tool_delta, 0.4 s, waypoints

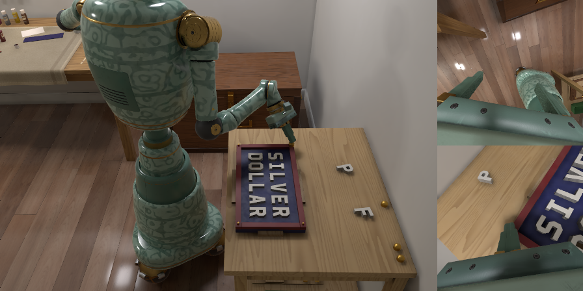R 235 990 1168, 42 78 -46, -74 1 -67, 0. L -443 983 1786, 0 100 0, 85 0 -53, 110. Base. Camera 1055, -3 65 76, 100 5 0

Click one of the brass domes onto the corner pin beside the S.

R504500495499498500523 L501502498500500500500 B500500500
